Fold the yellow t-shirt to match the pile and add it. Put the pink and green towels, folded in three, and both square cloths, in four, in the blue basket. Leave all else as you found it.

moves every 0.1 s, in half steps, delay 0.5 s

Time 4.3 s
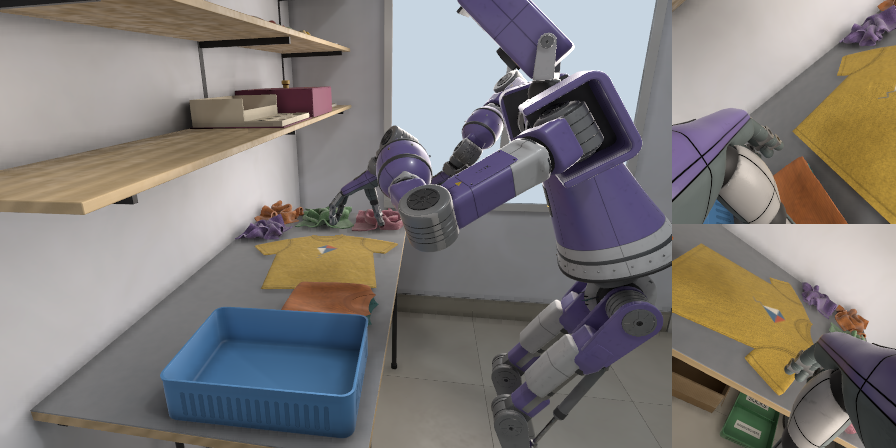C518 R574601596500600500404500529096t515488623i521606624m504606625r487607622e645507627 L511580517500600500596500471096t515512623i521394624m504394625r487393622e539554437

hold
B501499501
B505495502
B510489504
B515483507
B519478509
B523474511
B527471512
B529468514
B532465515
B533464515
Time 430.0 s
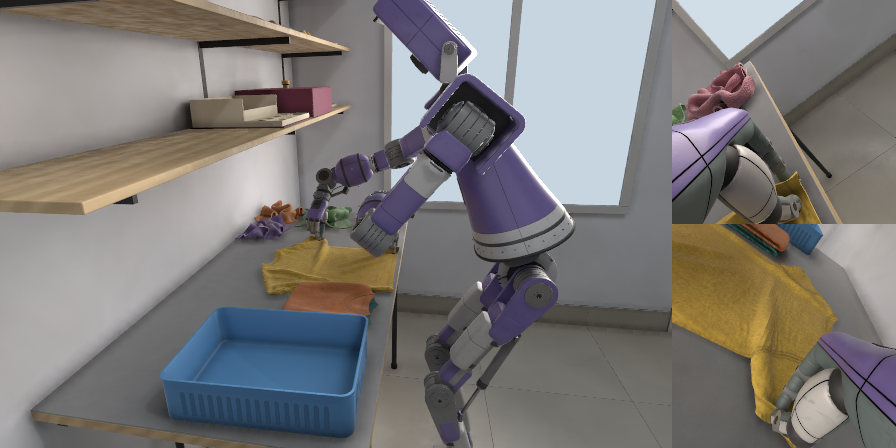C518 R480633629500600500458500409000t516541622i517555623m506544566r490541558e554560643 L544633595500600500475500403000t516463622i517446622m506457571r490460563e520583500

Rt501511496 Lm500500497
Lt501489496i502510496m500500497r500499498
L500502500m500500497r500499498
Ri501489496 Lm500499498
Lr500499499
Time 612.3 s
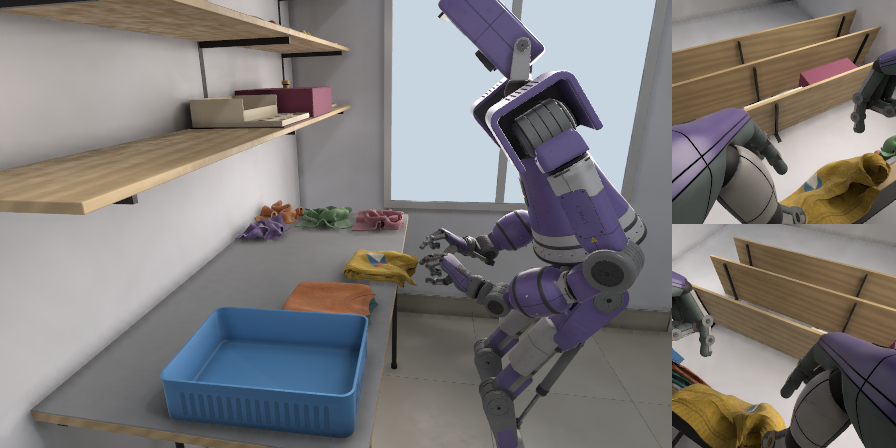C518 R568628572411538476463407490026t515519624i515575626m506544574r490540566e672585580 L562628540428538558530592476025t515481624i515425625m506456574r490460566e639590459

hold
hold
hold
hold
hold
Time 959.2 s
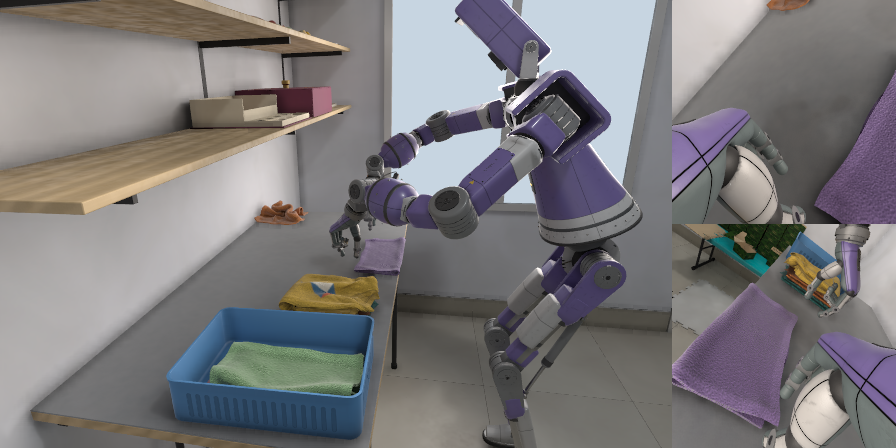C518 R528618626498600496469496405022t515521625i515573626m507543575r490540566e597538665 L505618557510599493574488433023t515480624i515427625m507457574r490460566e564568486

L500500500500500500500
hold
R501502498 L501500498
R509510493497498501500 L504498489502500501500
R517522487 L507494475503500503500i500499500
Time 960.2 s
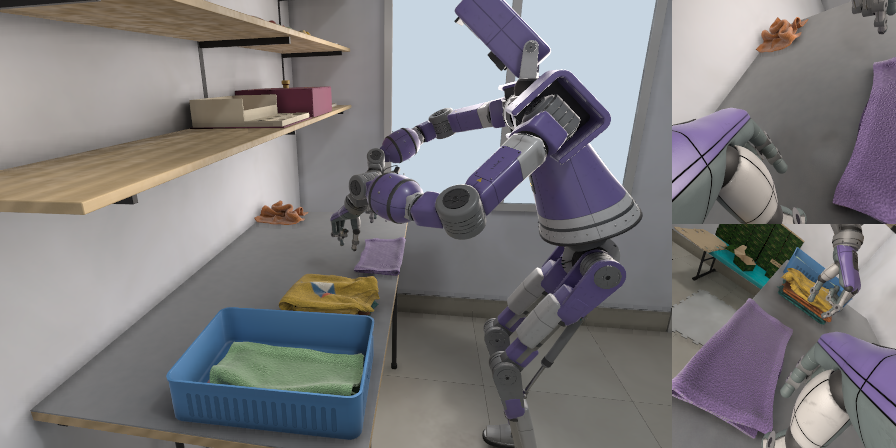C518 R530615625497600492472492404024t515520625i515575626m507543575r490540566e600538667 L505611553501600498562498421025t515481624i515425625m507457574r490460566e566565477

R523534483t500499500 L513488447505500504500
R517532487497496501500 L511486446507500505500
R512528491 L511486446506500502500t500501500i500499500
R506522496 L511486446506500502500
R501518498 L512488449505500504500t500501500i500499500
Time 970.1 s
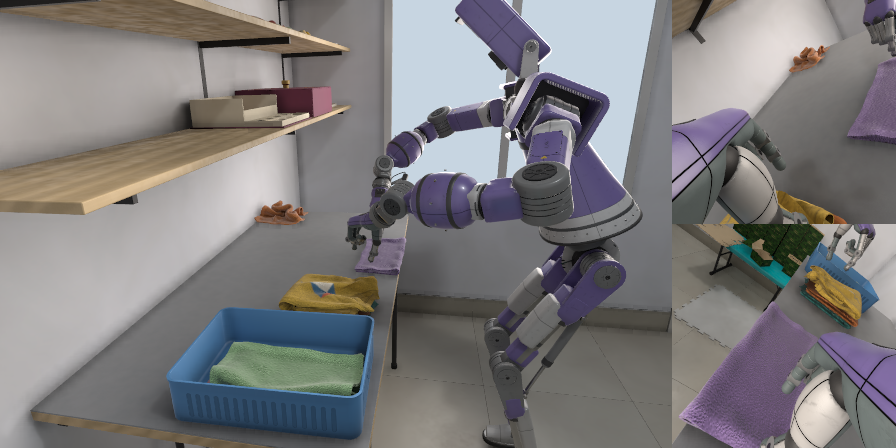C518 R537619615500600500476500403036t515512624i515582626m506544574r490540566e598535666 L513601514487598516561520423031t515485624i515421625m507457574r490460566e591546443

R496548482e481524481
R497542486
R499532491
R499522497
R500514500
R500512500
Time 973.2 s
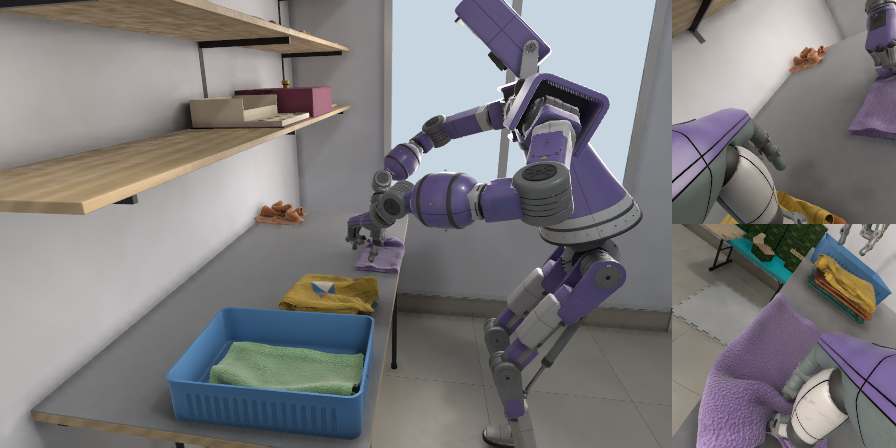C518 R535632607500600500476500403000t515537623i517558623m507545563r490543556e592543659 L513601514487598516561520423031t515485624i515421625m507457574r490460566e591546443

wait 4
R499496497
R499490496
R499484496
R499480497
R499478496e497482503
R498480495e496482501
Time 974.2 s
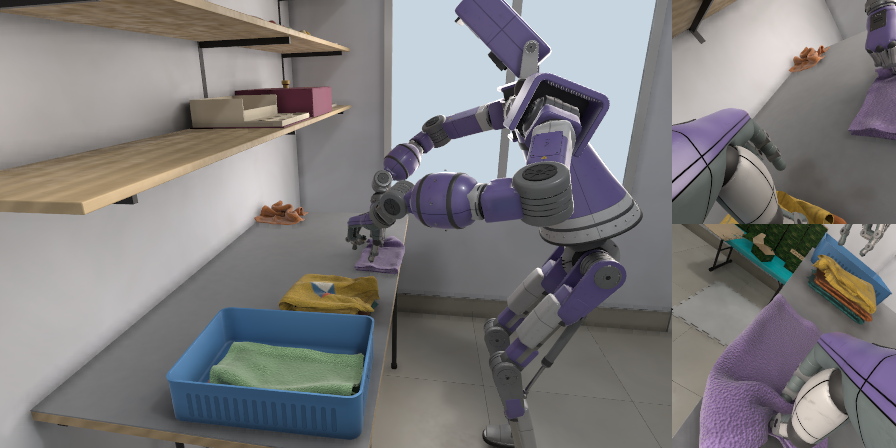C518 R535631607500600500476500403000t515537623i516557624m507545563r490543556e592543659 L513601514487598516561520423031t515485624i515421625m507457574r490460566e591546443

R496480492498500499500i503483493e497486501
R498480489
R498482489496500501500
R498480489
R498484489
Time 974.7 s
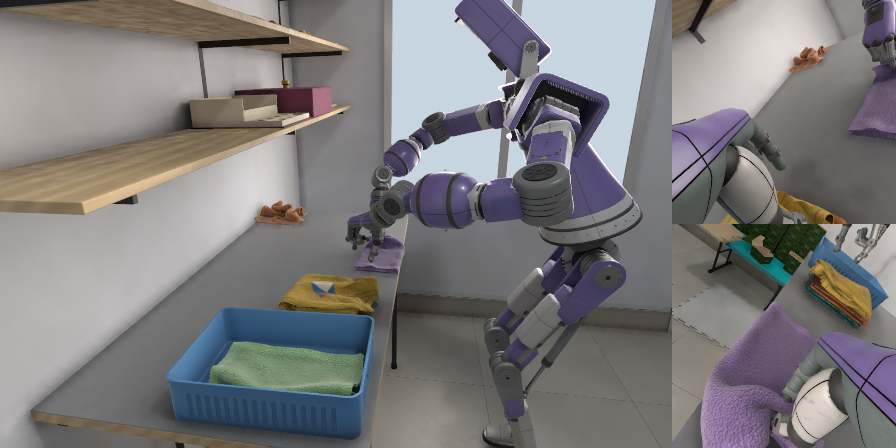C518 R534626606500600500476500403000t515537623i516558624m507545563r490543556e591539660 L513601514487598516561521423031t515485624i515421625m507457574r490460566e591546443

R498488489497498501500
R498494493
R501498498498500499500
hold
hold
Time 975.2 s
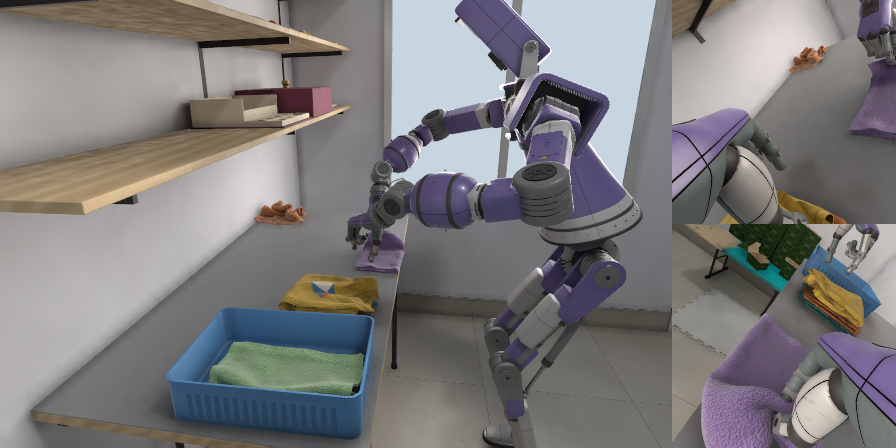C518 R534621602500600498476498403000t515537623i516558624m507545563r490543556e591537660 L513601514487598516561520423031t515485624i515421625m507457574r490460566e591546443

hold
R496494492497500501500
R495488483
R495486477497500501500
R495488473495502502500
R494492470
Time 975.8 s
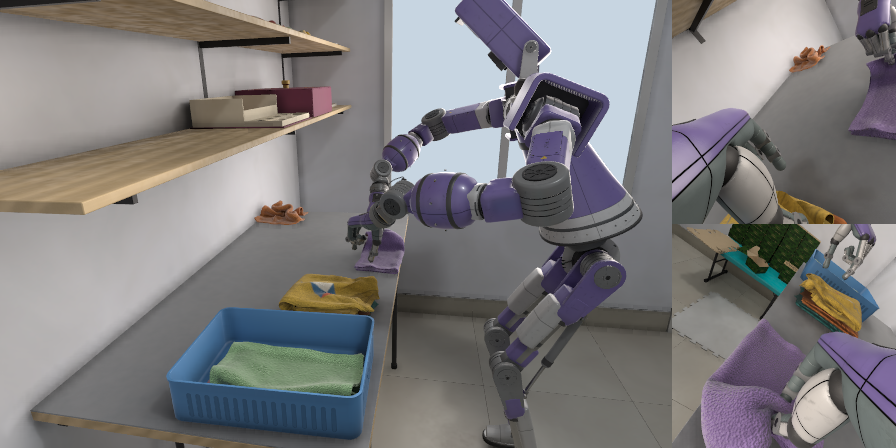C518 R534621601500600496476496403000t515537623i516558624m507545563r490543556e591537660 L513601514487598516561520423031t515485624i515421625m507457574r490460566e591546443

R494496470496500501500
R494498470496498501500e488502487
R494500468495500502500e488502487
R492504468495500502500e488508485
R493510466496500501500e488514481
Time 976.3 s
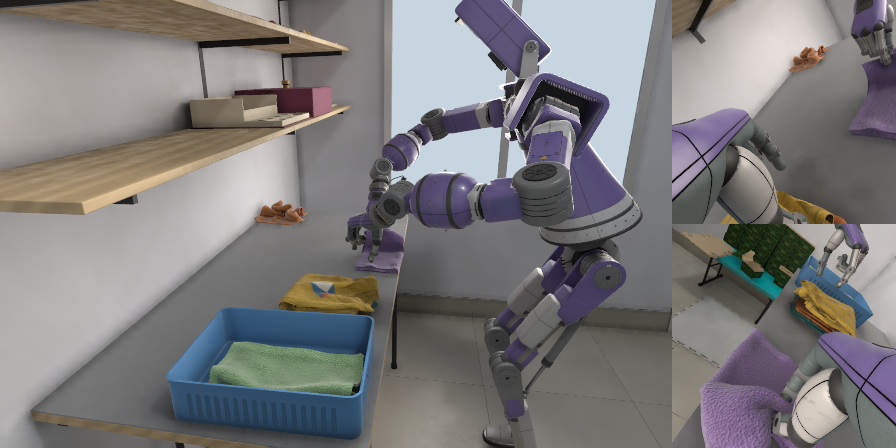C518 R532618595498600493476493403000t515538623i516558624m507545563r490543556e590537659 L513601514487598516561520423031t515485624i515421625m507457574r490460566e591546443

R492516469496500501500e490518481
R493518472495500502500
R495518477495500502500
R497514480
R497516484497500501500
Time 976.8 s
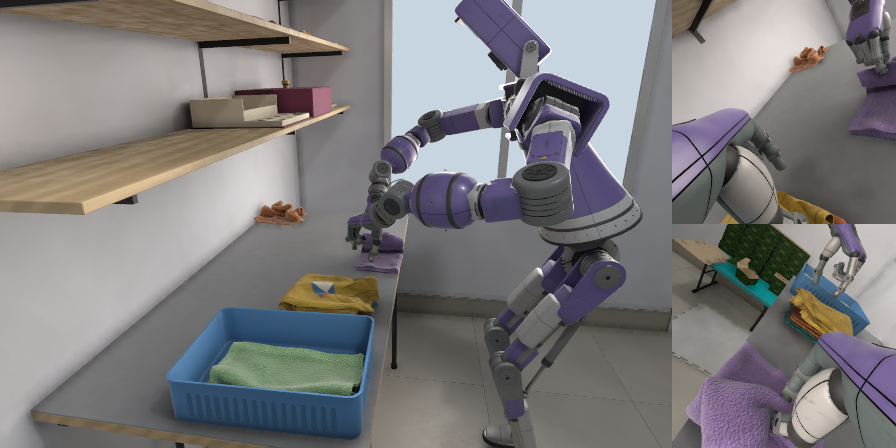C518 R530618587497599489476488404000t515538623i516558624m507545563r490543556e586539655 L513601514487598516561520423031t515485624i515421625m507457574r490460566e591546443

R497516486496500501500t503519493
R498514489
R499510491497500501500i503483493
R499504496t503517494i503484494
Rt503516494i503485494
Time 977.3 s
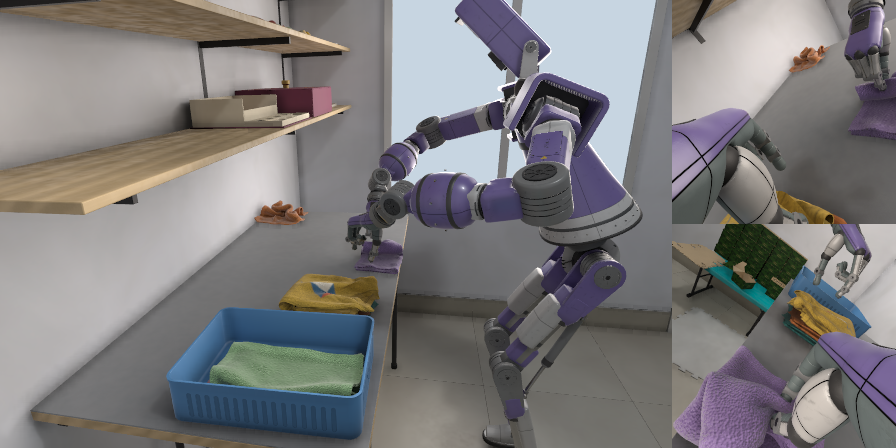C518 R529623580496599485476485404000t515538623i516558624m507545563r490543556e585544651 L513601514487598516561520423031t515485624i515421625m507457574r490460566e591546443

Rt502510496i502489496m500500502r500499502
R499498502t501499499i500498499m500497505r500499505
Rt500492501i498505501m500499509r500498509
Rt500492501i498506501r500498508
Rt500493501i499505501m500501505r500499505
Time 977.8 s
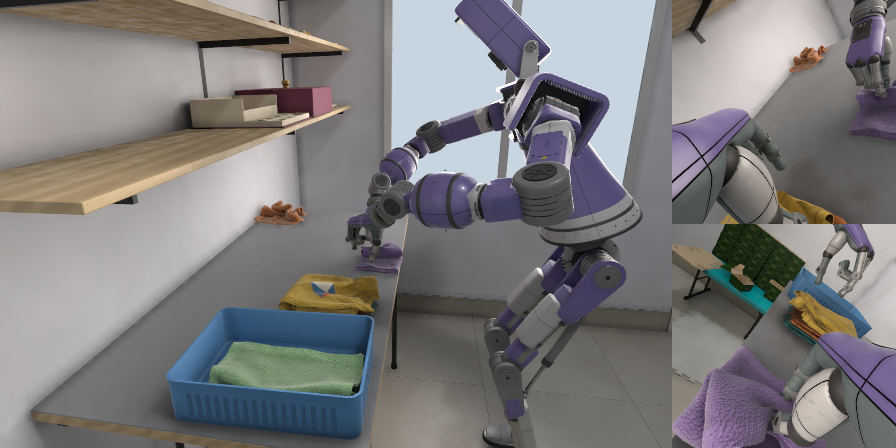C518 R529625578496599483476483404000t515539623i516559625m507545563r490543556e585547650 L513601514487598516561520423031t515485624i515421625m507457574r490460566e591546443

Ri500503500
Rt500494500i500505500m500500502r500500501
Ri500504500
Rt500497500
hold
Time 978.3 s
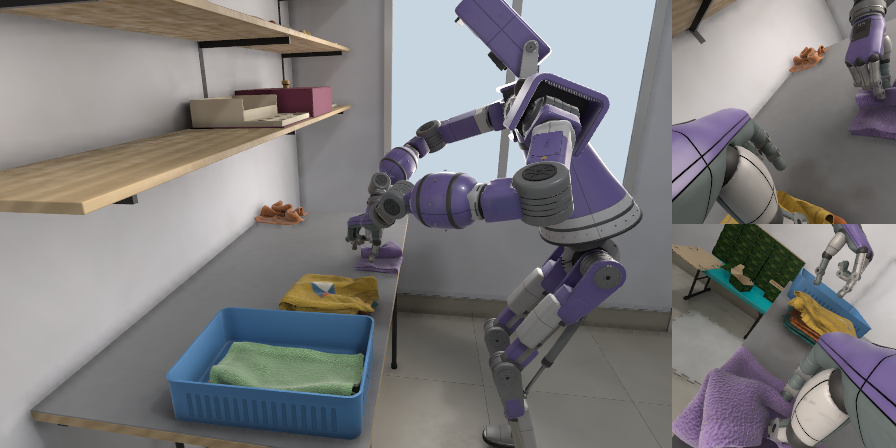C518 R529625579495599483477483404009t515530624i515565626m507544572r490540565e585547650 L513601514487598516561520423031t515485624i515421625m507457574r490460566e591546443

hold
Rt500498500i500502500
Rt500495500i500505500
R499498502
hold
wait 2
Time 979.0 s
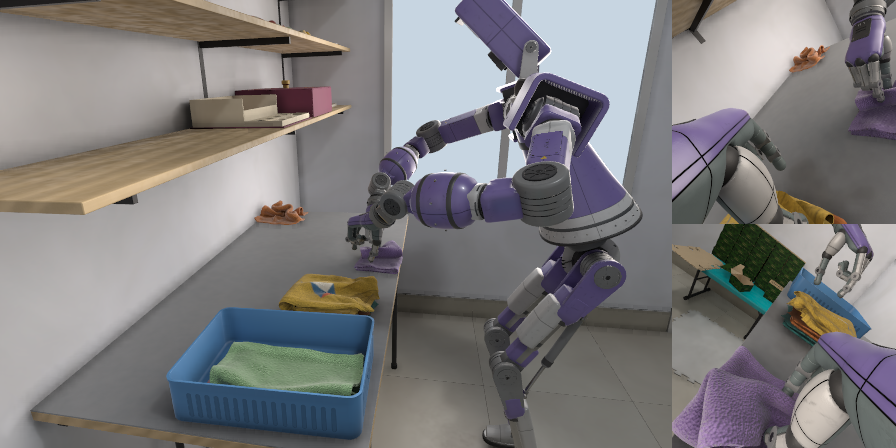C518 R529625579495599483476483404017t515524624i515570626m507544574r490540566e585547650 L513601514487598516561520423031t515485624i515421625m507457574r490460566e591546443

Rt501498500i500501500
Rt501495500i500505500
R502498501t500495500
hold
R500500500
hold
R500500500t500498500i500502500
R501494503498500499500t500496500i500503500
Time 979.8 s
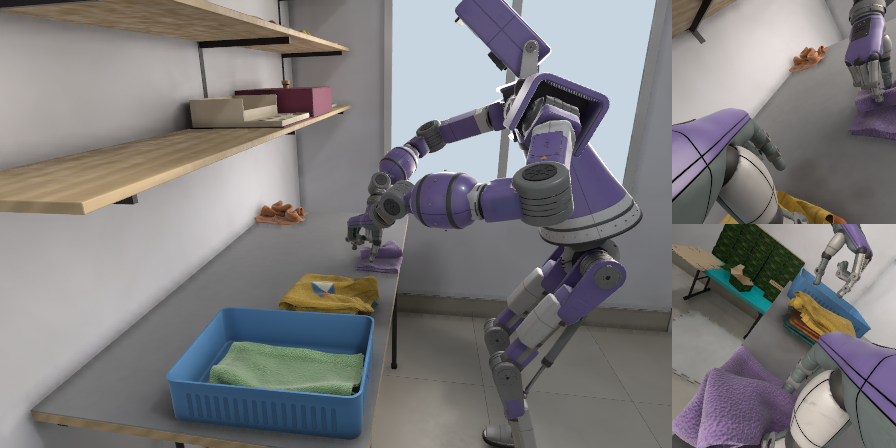C518 R528624579495599483477483404029t515517624i515577626m507544574r490540566e585546650 L513601514487598516561520423031t515485624i515421625m507457574r490460566e591546443

R503490503t500498500i500502500
R505488504497500501500t500495500i500505500
R505488504497500501500t500498500i500502500
R505488504496500501500t500493500i500507500
R505488504
R503494503
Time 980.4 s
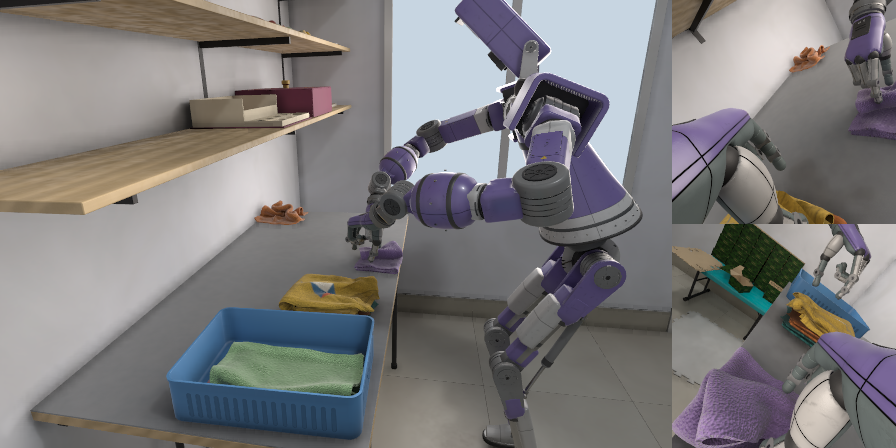C518 R529623579496598483476482404036t515512624i515582626m507544574r490540566e585546651 L513601514487598516561520423031t515485624i515421625m507457574r490460566e591546443

hold
hold
hold
R503504499
R503510499
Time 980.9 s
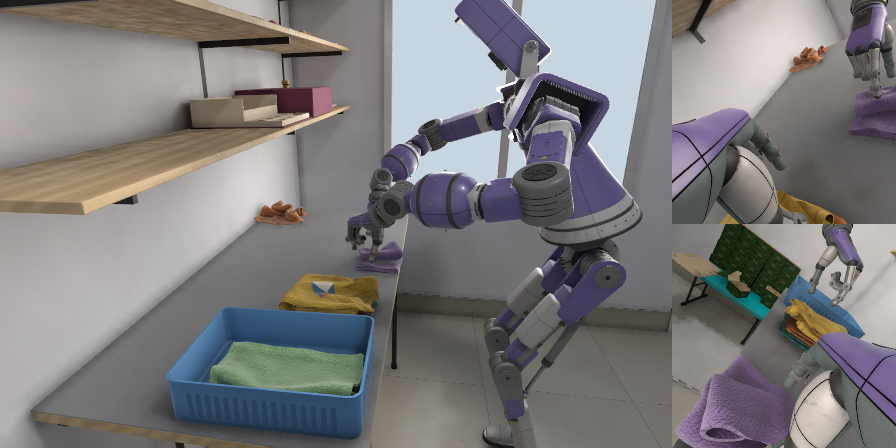C518 R530620580495598480477480405046t515505624i515589626m507544574r490540566e587545653 L513601514487598516561520423031t515485624i515421625m507457574r490460566e591546443

R504512499
R504512499497500501500
R504512499
R504514499
R503512499
R503512499e497500497
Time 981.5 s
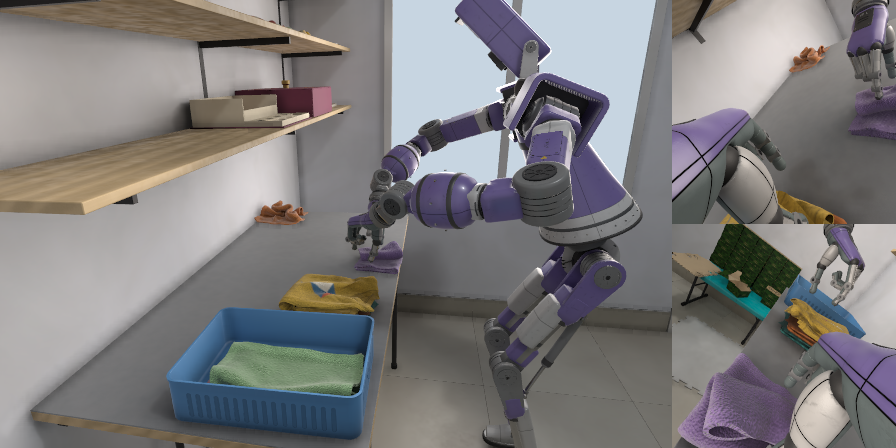C518 R530622580495598480477480405047t515505624i515589626m507544574r490540566e587546653 L513601514487598516561520423031t515485624i515421625m507457574r490460566e591546443

R500508494
R498502489
R497500484
R496500482
R496502482
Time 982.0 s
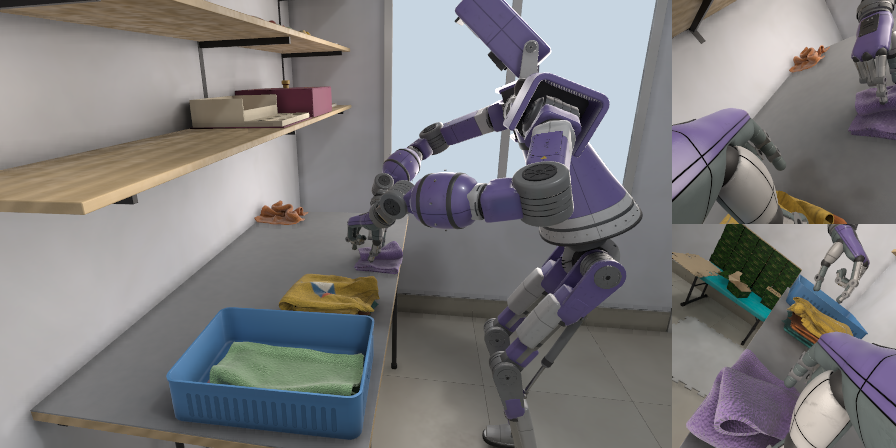C518 R531625580495598479477479405047t515505624i515589626m507544574r490540566e588549653 L513601514487598516561520423031t515485624i515421625m507457574r490460566e591546443

R496502482
R496500482
R494498481
R494496481
R494496481
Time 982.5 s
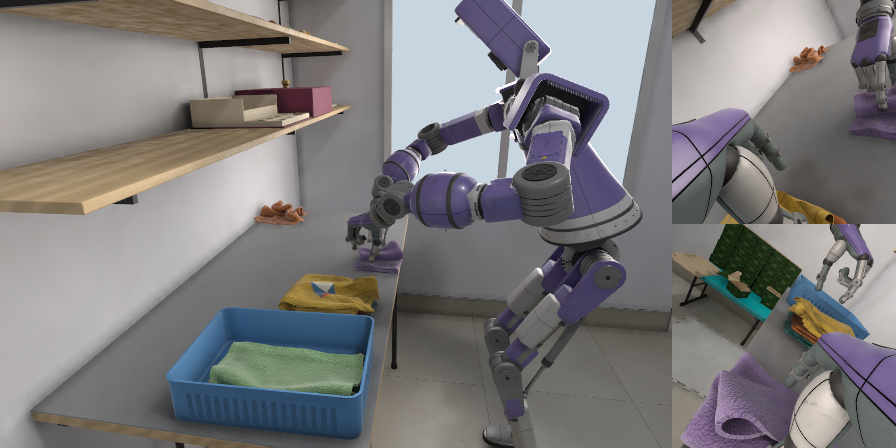C518 R531626576495598479477479405047t515504624i515589626m507544574r490540566e586549650 L513601514487598516561520423031t515485624i515421625m507457574r490460566e591546443

R493496483
R493496483
R493496483t501500500
R496496482
R496494482
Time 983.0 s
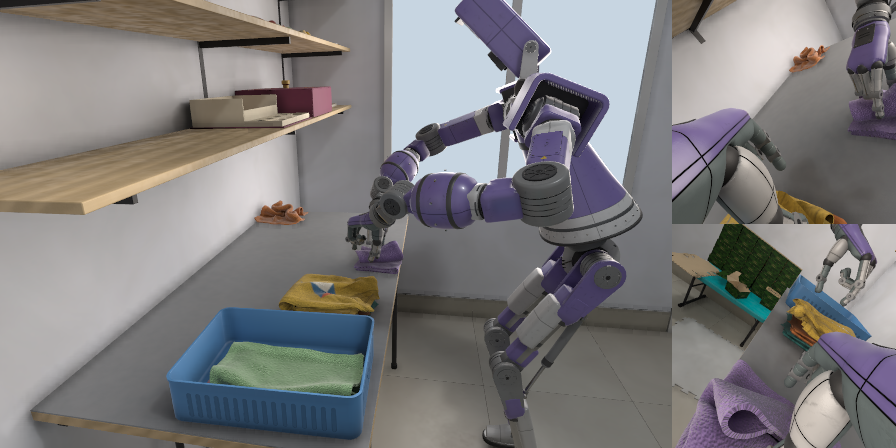C518 R529625571495598479477479405047t515504624i515589626m507544574r490540566e584549647 L513601514487598516561520423031t515485624i515421625m507457574r490460566e591546443

R496494482
R493496483t500501500
R494498481e488492485
R494500481
R493502483t499502501
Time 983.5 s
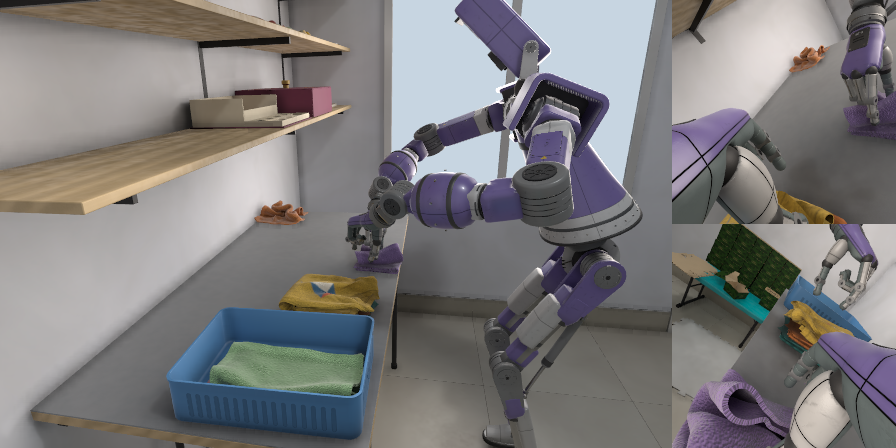C518 R528624566495598479477479405048t516504624i515589626m507544574r490540566e581548644 L513601514487598516561520423031t515485624i515421625m507457574r490460566e591546443

R495502483
R496502482t499502500
R494504481
R494506481
R494504481
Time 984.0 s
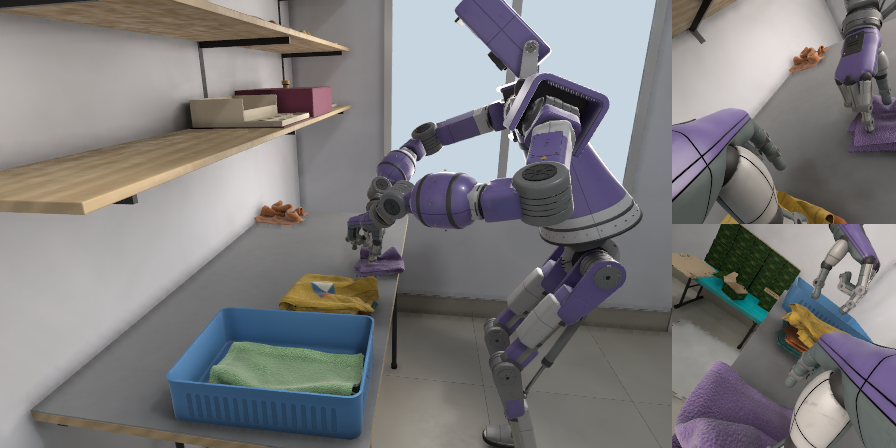C518 R526624561495598479477479405048t515504624i515589626m507544574r490540566e579548640 L513601514487598516561520423031t515485624i515421625m507457574r490460566e591546443

R495504479
R496506482
R497504484t501502500
R500492489
R499482496
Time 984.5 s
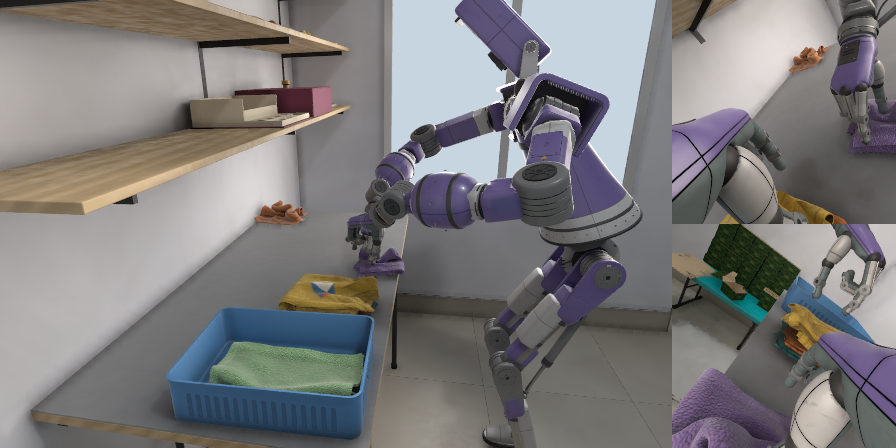C518 R525624556495598479477479405047t514504624i515589626m507544574r490540566e577549636 L513601514487598516561520423031t515485624i515421625m507457574r490460566e591546443

R499476497
R499474497
R499474497t500500501
R501474498t500499500e492472504
R499474497
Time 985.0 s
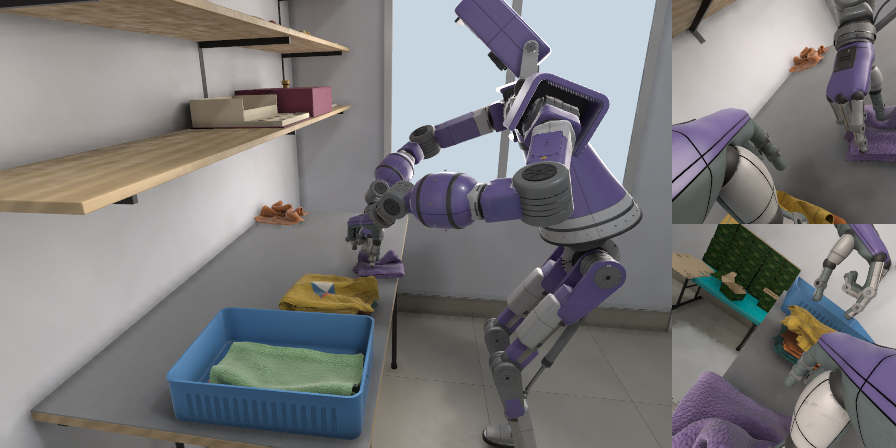C518 R524623553495598479477479405047t515504624i515589626m507544574r490540566e576548633 L513601514487598516561520423031t515485624i515421625m507457574r490460566e591546443

R499476497
R501486498
hold
hold
hold
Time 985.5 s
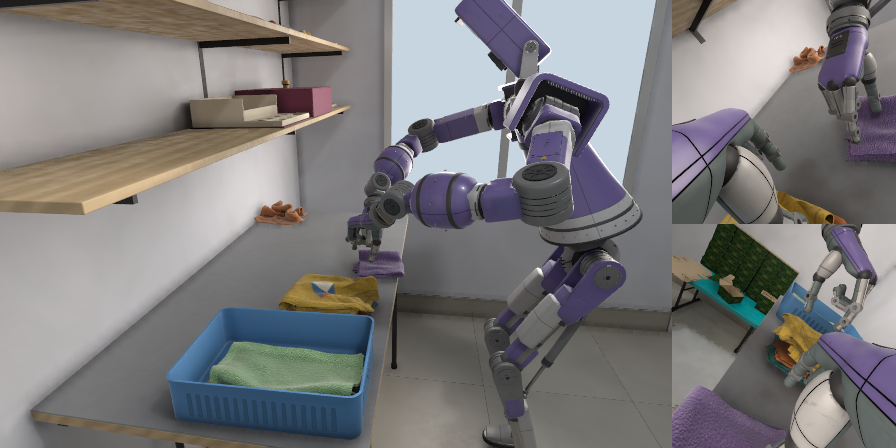C518 R524616552494598479477478405047t515505624i515589626m507544574r490540566e574542635 L513601514487598516561521423031t515485624i515421625m507457574r490460566e591546443

L515504512504496506500t500502500i500498500
L530506523509492510500t500503500i500497500
L540508531511492510500i500497500
L542508536511492510500t500502500i500498500
L549508541511492510500t500502500i500498500
L552508544511492510500t500502500i500498500
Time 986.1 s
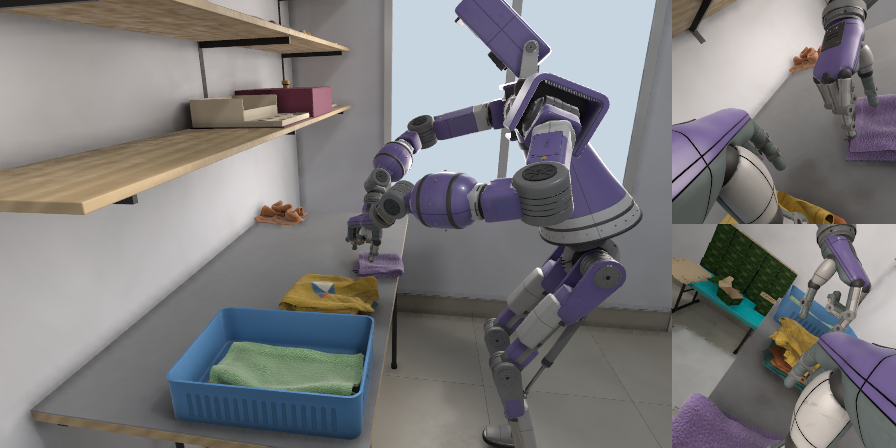C518 R524614552495598479477479405047t515504624i515589626m507544574r490540566e574540635 L513601514487598516561521423031t515485624i515421625m507457574r490460566e592546442

L552510544511492510500t500503500i500497500
L552510544513492511500
L551512542510492512500t500503500i500497500
L551512542510490512500
L551514542510490512500t500503500i500497500
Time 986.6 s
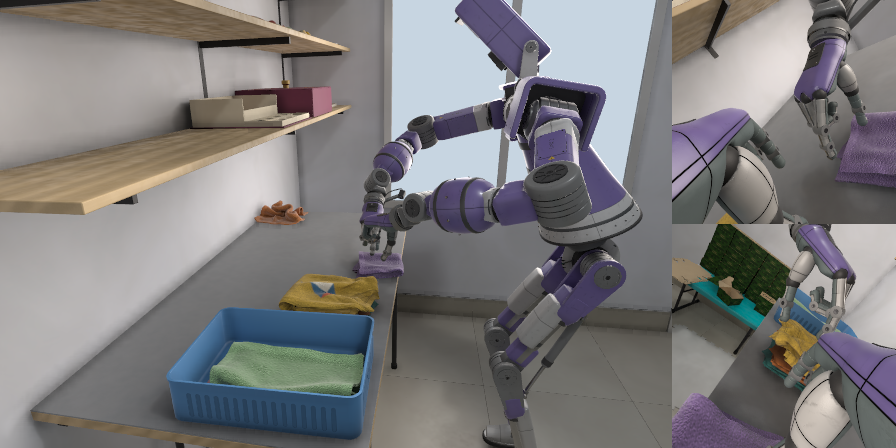C518 R524614552495598479477478405047t515504624i515589626m507544574r490540566e574540635 L525603524476594524564534431037t515489624i515417625m507457574r490460566e600549440

L548514538511492510500
L544516533511492510500t500503500i500498500
L542520530510492512500i500498500
L542524526510492514500t500502500i500498500
L541530523512492515500t500502500i500498500
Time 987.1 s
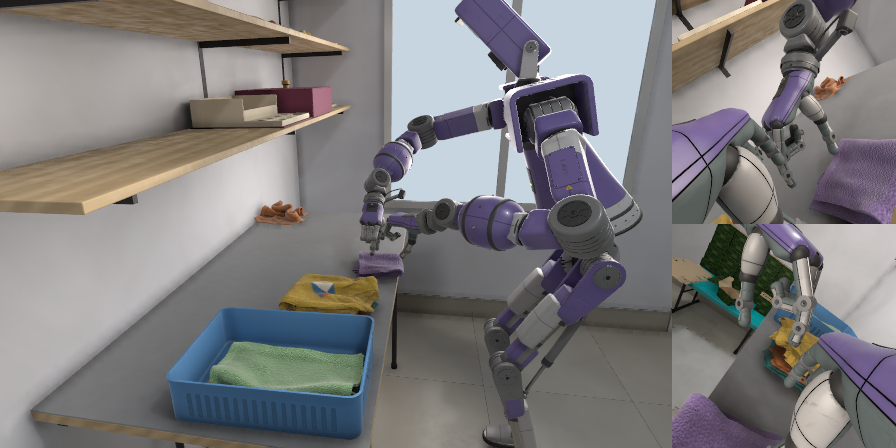C518 R524614552495598479477479405047t515504624i515589626m507544574r490540566e574541635 L538605536464588532565548441042t515492624i515414625m507457574r490460566e619570449

L539540520512492515500t500502500i500498500
L540548519512494515500t500503500i500498500
L537550515511494517500
L533550516511494517500t500502500i500498500
L526548516512494515500
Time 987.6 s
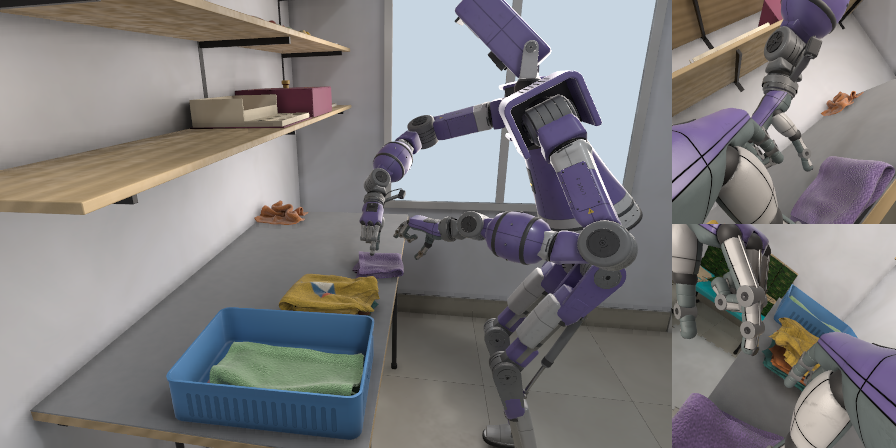C518 R524614552495598479477479405047t515504624i515589626m507544574r490540566e574540635 L549610544452579537562561451047t515496624i515410625m507457574r490460566e642582464

L520542516512494515500t500501500
L512536513512494515500i500499500
L508530513510496514500t500501500
L504526512508498513500
L502526511508498513500
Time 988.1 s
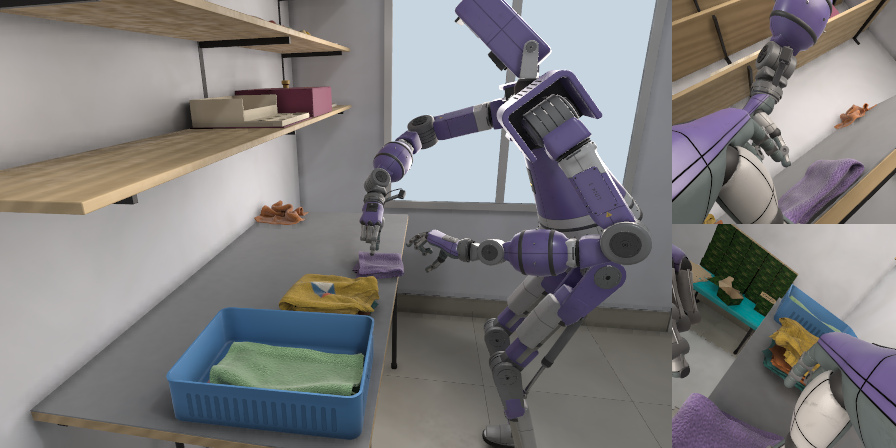C518 R524614552495598479477479405047t515504624i515589626m507544574r490540566e574540635 L558622549438567541555574462052t515499625i515408625m507457574r490460566e660585482

L503524510510498514500
L503520510510498514500t500501500i500499500
L504518508508498513500
L502514505506498513500
L503508503
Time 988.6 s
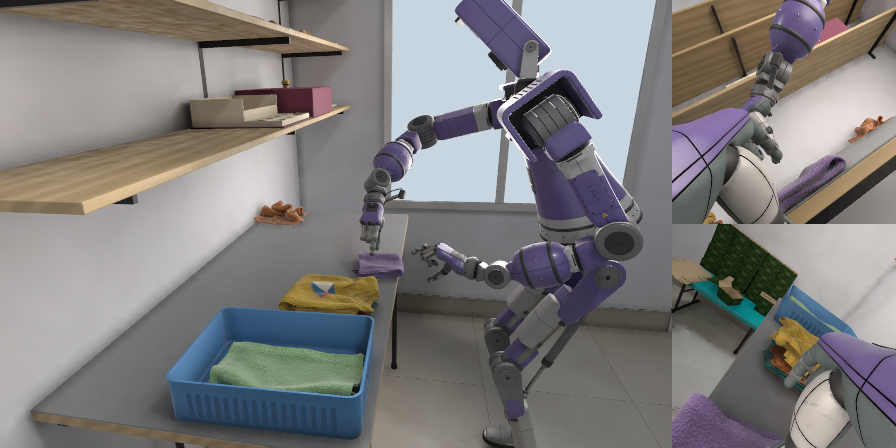C518 R524614552495598479477479405047t515504624i515589626m507544574r490540566e574540635 L561630553428554544545584471053t515500625i515406625m507457574r490460566e660588494

L499502502504500501500
L500502500
L500500500500500500500
R499500502t500501500i500499500
R500506513507500498500t500506500i500496500r500500499
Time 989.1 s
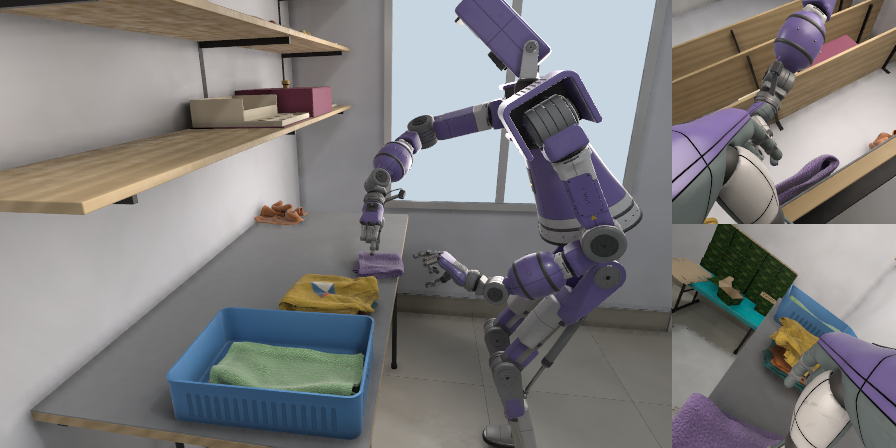C518 R524614552495598479477479405047t515504624i515589626m507544574r490540566e574540635 L561634555421541546535591479055t515501624i515406625m507457574r490460566e657591500

R500514523511500498500t500502500i500499500r500500499
R502520530514500497500t500503500i500498500
R502524535515500495500t500509500i500492500m500500498r500500498
R501524534514500497500t500501500i500501500m499500500r500500501
R501528534514500497500t500508500i500494500m500500499r500500499
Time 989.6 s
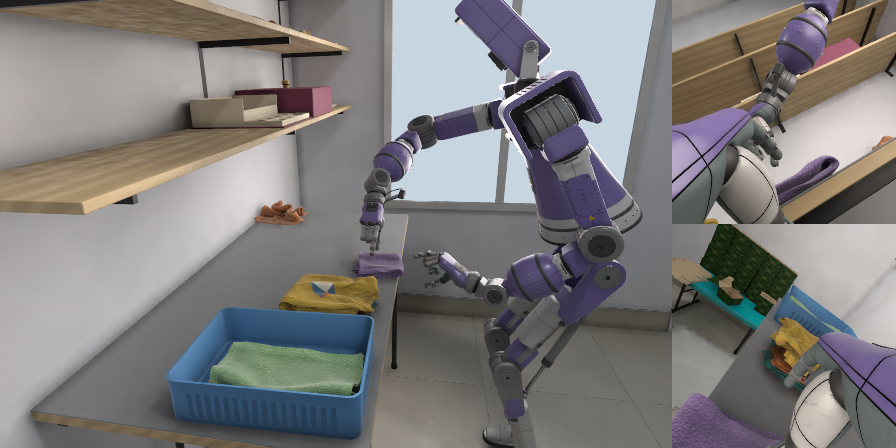C518 R524614552495598480477479405046t515505624i515589626m507544574r490540566e574540635 L561634555421540547535591479055t515501624i515406625m507457574r490460566e656592500

R501526526514500497500t500497500i500502500m500500501r500500502
R501524515514500497500r500500501
R499522508
R499522502
R500522500
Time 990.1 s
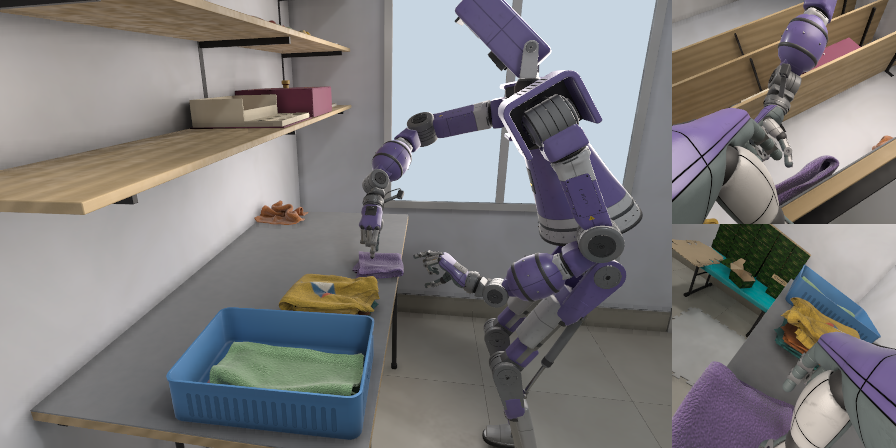C518 R525620561498600492476492403037t515512624i515584626m506544573r490540565e573538635 L561634555421541547535591479055t515501624i515406625m507457574r490460566e656592500

R500520500e499508491
R500518500e499506491
R500514500e500508494
Re501506498
Ri500500499
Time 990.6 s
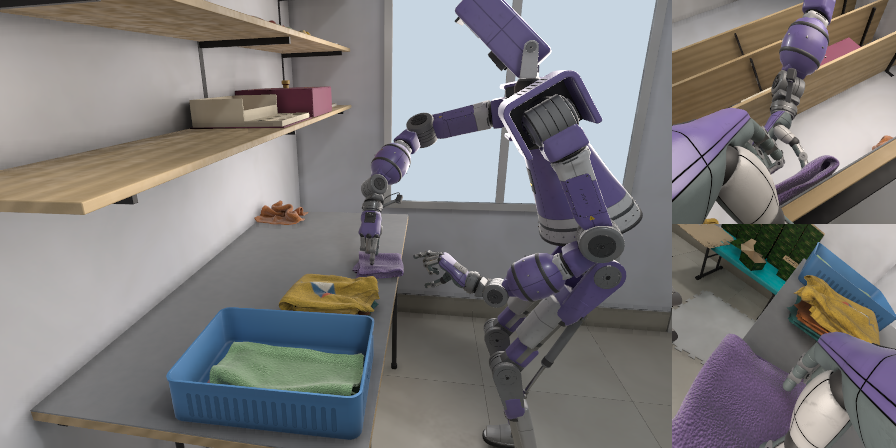C518 R525627565500600500476500403039t515510624i515584626m506544574r490540566e573540632 L561634555421541547535591479055t515501624i515406625m507457574r490460566e656592500

R504504499t499499500
R510504497
R513504498
R515502499t501500500
R516502497
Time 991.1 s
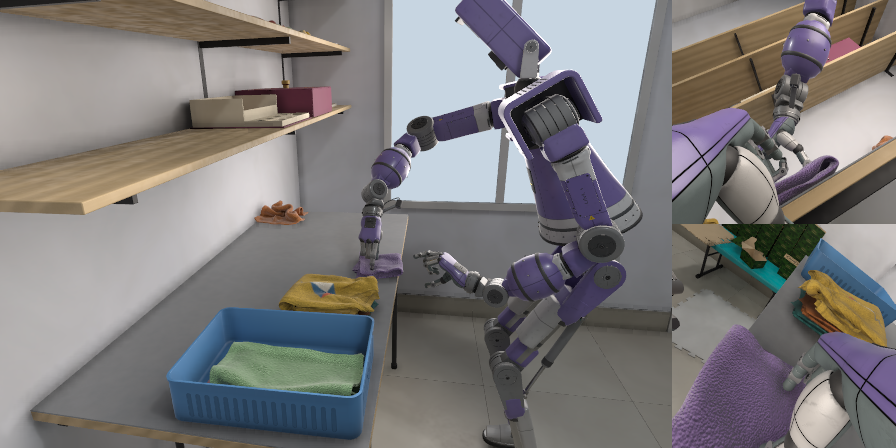C518 R525630565500600500476500403039t515510624i515584626m506544574r490540566e572541631 L561635555421541547535591479055t515501624i515406625m507457574r490460566e656592500

R514502497t503500500
R513504498
R515504499t504500500i501500501
R516502497
R516502497501500498500i501499501
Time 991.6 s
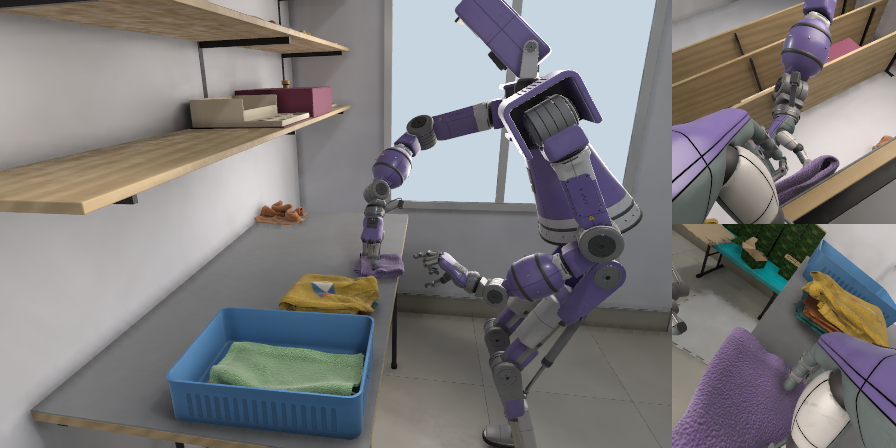C518 R527630564500600500476500403040t513509624i515584625m506544574r490540566e572540632 L561635555421541547535591479055t515501624i515406625m507457574r490460566e656592500

R516504497
R513500498t503500501
R509488499
R506476502
R501466503t501501500
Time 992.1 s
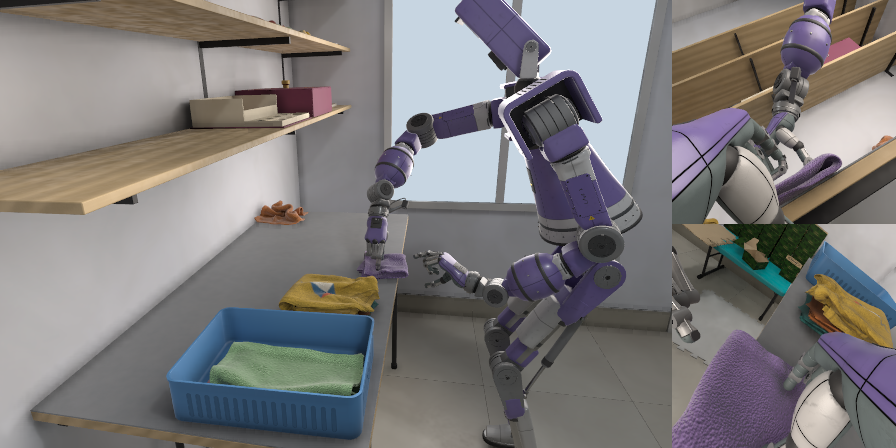C518 R530630564500600500476500403040t514509624i515585626m506544574r490540566e572538633 L561634555421541547535591479055t515501624i515406625m507457574r490460566e656592500

R499458504t499509499i500492499m500500499r500500498
R498458506t499517498i501484498m500500497r500500497
R499462508500502500500t498499500i499501500m500500501r500500501
R497464514497510501500r500500502e503456514
R498470525497520501500t499494500i499506500m500500502r500500502e503448514
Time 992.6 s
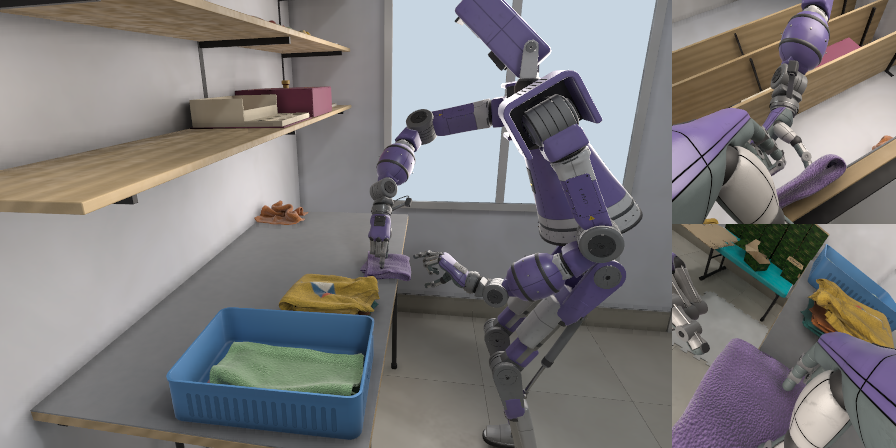C518 R532627564500600500476500403040t517509625i516584626m506544574r490540566e572534634 L561634555421541547535591479055t515501624i515406625m507457574r490460566e656592500

R498472542497524503500t500497500i500502500e511448523
R501472558497524503500
R500472572497524503500t500499500i500501500
R500476583497526501500t500501500i500499500
R500474594497526501500
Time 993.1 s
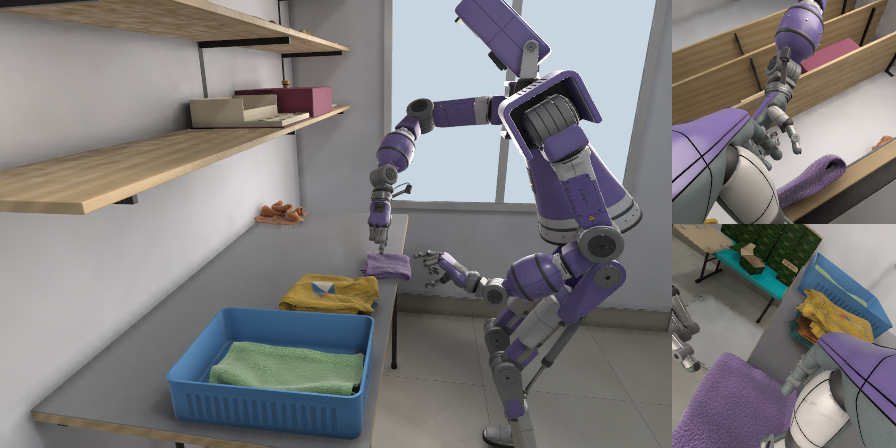C518 R532616566499600499471499404035t515513625i515581626m506544574r490540566e573523638 L561634555421541547535591479055t515501624i515406625m507457574r490460566e656592500

R500474600497524503500
R502476607497524503500t500506500i500495500m500500499r500500499
R501478609497524501500t500502500i500498500m499500500r500500499e569496569
R501478611497526501500t500507499i500493499m500500499
R500480606495524502500t500499500i500500499m500500501r500500501
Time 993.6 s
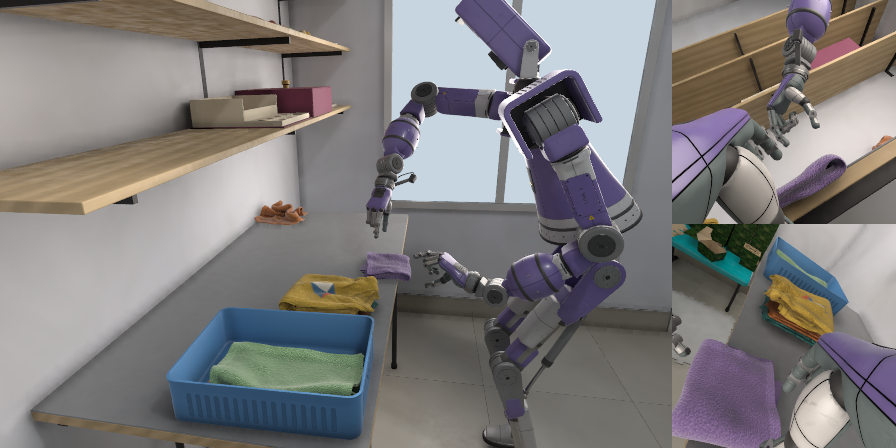C518 R531609584496600497450495414035t515512624i515581626m506544574r490540566e581511650 L561635555421541547535591479055t515501624i515406625m507457574r490460566e656591500

R500480602497524503500t500499500i500501500r500500501e585532560
R502482601497526501500t500499500i500502500e582536550
R501484592497526501500e571532538
R499486580497524503500t500501500i500499500e558526527 Le504500508
R499488568497524503500t500505500i500496500m500500499r500500499e548516519
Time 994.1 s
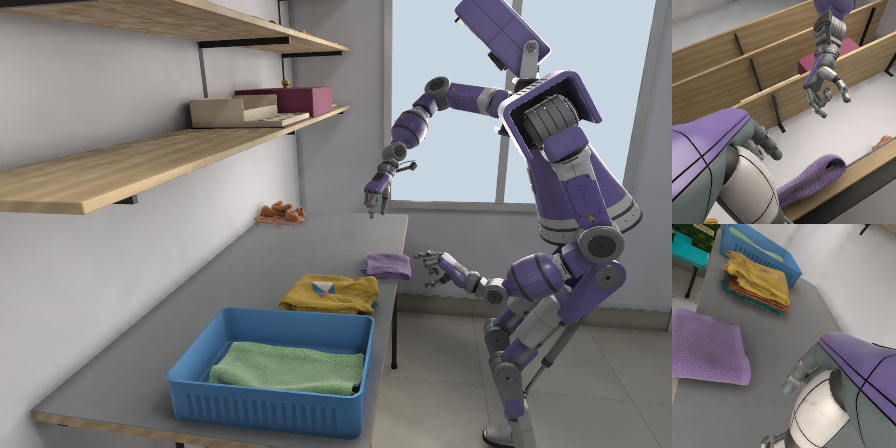C518 R531602613493600495431491428027t515518624i515576625m506544574r490540565e599511668 L561634555421540547535591479055t515501624i515406625m507457574r490460566e656592500

R499486551497522503500t500501500i500499500r500500499e532508511
R501496528497516501500r501500500e517506506
R499496508t500498500r500500501
hold
hold
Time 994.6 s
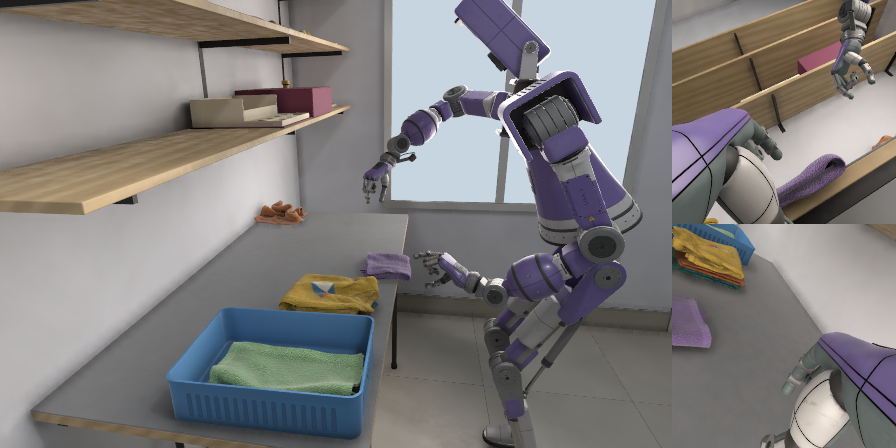C518 R531598637489599493417487446028t515517624i515577625m506544575r490540566e617519678 L561634555421540547535591479055t515501624i515406625m507457574r490460566e657592501

L484500509504496506500t500501500i500499500e480508510
R500500500 L468498518508492513500t500502500i500498500e459518519
L458496517507494515500
L455496512506498513500
L454496509506500508500
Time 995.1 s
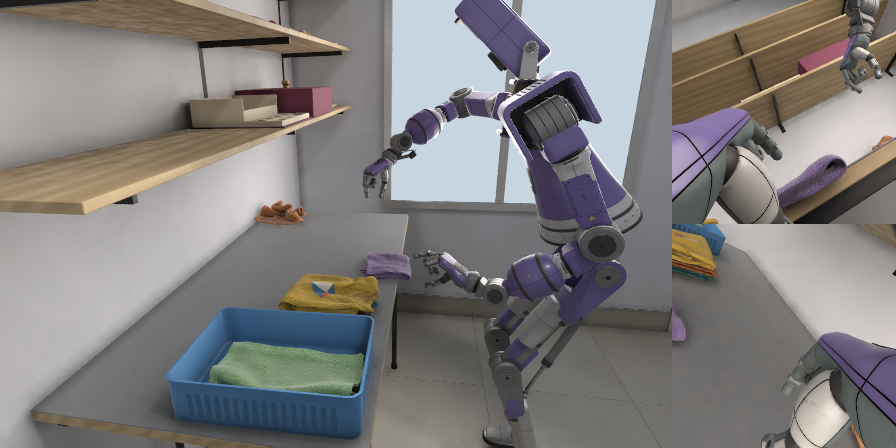C518 R531597642488599493413486454027t515517624i515576625m506544574r490540566e620520679 L561634555421541547535591479055t515501625i515406625m507457574r490460566e657592501

L456498510502500505500i500501500
L461496507t501495501i501506501m500500499r500500499
L468492506t500498500i500503500m499500500r500501500
L482488502499500497500t500498500i500503500r500501500
L493486502499500496500t500492501i500508501m500500498r500500498
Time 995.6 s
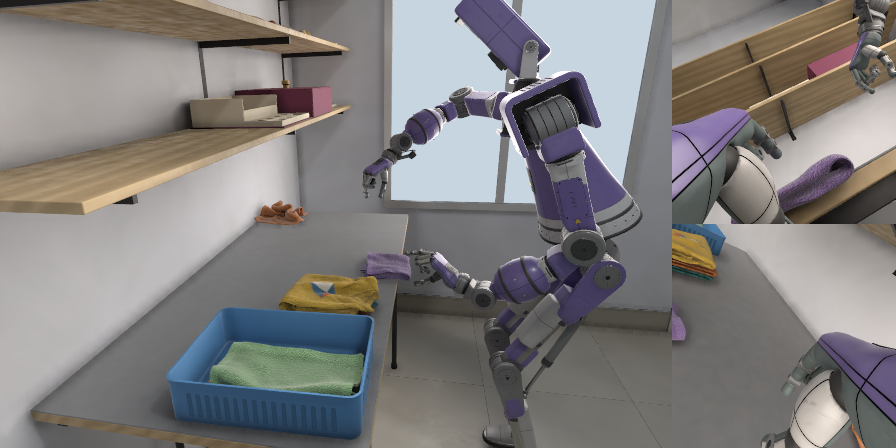C518 R531597642488599493413486454027t515517624i515576625m506544574r490540566e620519679 L552633558416529546526596486058t514503624i515404625m507457574r490460566e645596505

L499488502498500495500t500498500i500504500m501500500r500499500
L500490500496500492500t500495500i500503500m500500501
L500492500494500492500t500499499i500501499m500500501
L500492500494500492500t500497499i500503499r500500501
L500494500494500492500i500504500
